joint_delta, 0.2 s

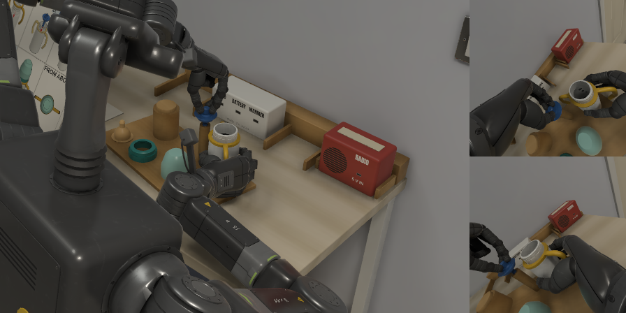R joints 66 -1 -84 102 -16 -83 154, 495 208 75, 51 80 -31, 84 -54 0, 51, tips 15 13 124, 21 79 125, 4 80 125, -12 80 122, -27 75 109. L joints -18 126 27 114 94 -41 38, 511 284 142, 0 0 -100, -98 22 0, 7, tips 15 -33 124, 23 -55 126, 6 -56 124, -10 -41 59, -21 -41 53. Torso joints 179. Base. Camera -353 -722 957, 56 59 -57, 76 -65 7

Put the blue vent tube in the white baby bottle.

R500500500500500500501485t500529493i500485498m500488497r500496500l500500500 L532503525476567452450493t501495498i499506498m500501500r499499499l500500500 B500500500
